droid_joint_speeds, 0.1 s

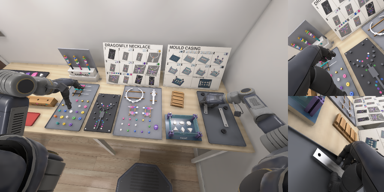R joints 50 64 -85 29 120 -73 -117, 560 -376 3, 19 7 -98, 20 97 11, 9, tips 17 28 106, 18 62 108, 6 43 74, -10 40 66, -21 39 59. L joints 89 53 -62 119 58 -92 9, 404 368 230, 0 0 -100, -100 0 0, 96, tips 15 12 123, 21 -106 124, 4 -106 125, -13 -107 122, -28 -104 102. Torso joints 660. Base. Camera 107 7 664, 60 5 -80, 9 -100 0

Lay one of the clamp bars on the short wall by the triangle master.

[0.00, 0.00, 0.00, 0.00, 0.00, 0.00, 0.00, 1.00, 0.001, 0.028, -0.010, 0.012, -0.022, -0.010, 0.000, 0.000, -0.020, 0.000, -0.001, -0.027, 0.010, 0.000, -0.010, 0.00, 0.00, 0.00, 0.00, 0.00, 0.00, 0.00, 0.00, 0.000, 0.000, 0.000, 0.000, 0.000, 0.000, 0.000, 0.000, 0.000, 0.000, 0.000, 0.000, 0.000, 0.000, 0.000, 0.000, 0.000, 0.000, 0.00]
